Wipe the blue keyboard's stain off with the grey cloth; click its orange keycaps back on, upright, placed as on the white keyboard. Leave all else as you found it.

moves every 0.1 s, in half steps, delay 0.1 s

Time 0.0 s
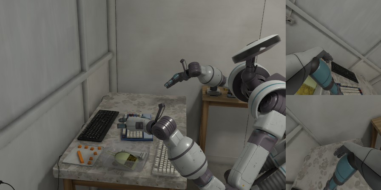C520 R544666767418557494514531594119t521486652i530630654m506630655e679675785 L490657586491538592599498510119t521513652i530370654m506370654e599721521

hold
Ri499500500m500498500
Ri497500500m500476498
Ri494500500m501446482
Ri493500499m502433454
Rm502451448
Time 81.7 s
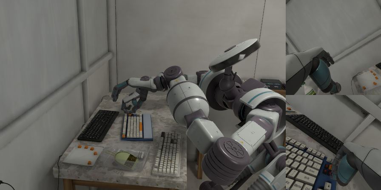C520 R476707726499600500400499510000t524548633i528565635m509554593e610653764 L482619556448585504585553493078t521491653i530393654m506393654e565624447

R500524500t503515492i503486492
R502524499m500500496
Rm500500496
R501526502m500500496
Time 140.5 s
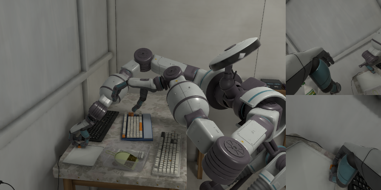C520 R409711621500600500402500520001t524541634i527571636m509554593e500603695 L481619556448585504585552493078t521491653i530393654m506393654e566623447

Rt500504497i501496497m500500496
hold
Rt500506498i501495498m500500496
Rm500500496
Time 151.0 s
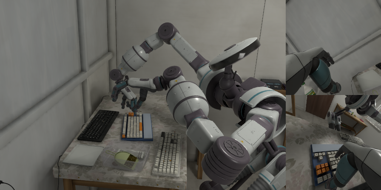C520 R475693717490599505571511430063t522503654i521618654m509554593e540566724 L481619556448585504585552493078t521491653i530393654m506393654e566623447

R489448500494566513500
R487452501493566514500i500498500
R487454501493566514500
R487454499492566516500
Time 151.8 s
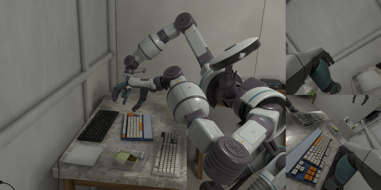C520 R469674717477597511484507402059t522504654i521612655m509555593e567552729 L481619556448585504585553493078t521491653i530393654m506393654e566623447

R478470500489564520500
R478472500487564520500
R478474498485564521500
R476478499483562522500
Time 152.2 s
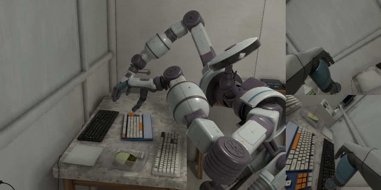C520 R464668718470595514442494418059t522504654i521612655m509555593e580549731 L481619556448585504585552493078t521491653i530393654m506393654e566623447

R474482500483562522500
R474484500483562522500
R473486498482562520500
R473488498481560523500
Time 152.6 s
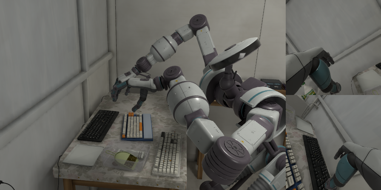C520 R459664718464592516416475452059t522504654i521612655m509555593e591555740 L481619556448585504585553493078t521491653i530393654m506393654e566623447

R473490498479560523500
R471492499479560523500e507632571
R469492498479560523500e482618552
R471496497479558523500e466606540
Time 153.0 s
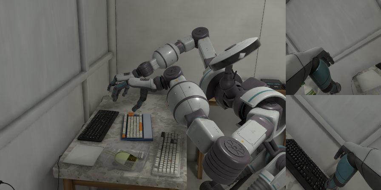C520 R454662718458589518409458495059t522504654i521612655m509555593e597577754 L481619556448585504585553493078t521491653i530393654m506393654e566623447

R472498496479552523500
R478498498484542519500
R484498498490530513500
R493500499497516508500
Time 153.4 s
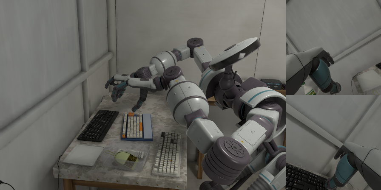C520 R449661718453586521420448531059t522504654i521612655m509555593e590596760 L481619556448585504585552493078t521491653i530393654m506393654e566623447

R497500499
hold
R500498500500500500500
hold
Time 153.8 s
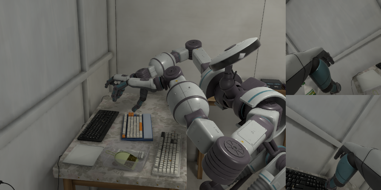C520 R448661718451585522423447535059t522504654i521612655m509555593e588599761 L481619556448585504585553493078t521491653i530393654m506393654e566623447

hold
hold
hold
hold
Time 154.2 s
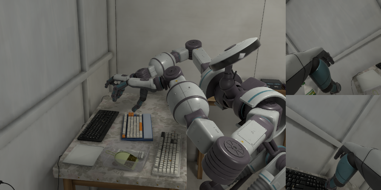C520 R448661718452585522423447535059t522504654i521612655m509555593e588599761 L481619556448585504585552493078t521491653i530393654m506393654e566623447

hold
hold
hold
hold
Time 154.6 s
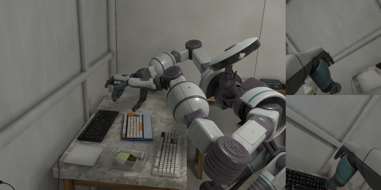C520 R448661718452585522423447535059t522504654i521612655m509555593e588599761 L481619556448585504585552493078t521491653i530393654m506393654e566623447

done
